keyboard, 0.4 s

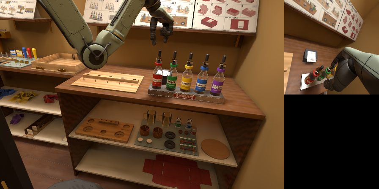R 97 120 862, 5 100 4, 77 -6 63, 37, tips 19 18 149, 20 95 150, 8 53 90, -13 48 79. Base. Camera 439, 2 45 89, 100 -4 0

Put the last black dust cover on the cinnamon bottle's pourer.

> a4 r3 s21 z9 thumb 0 -1 0 index 0 2 0
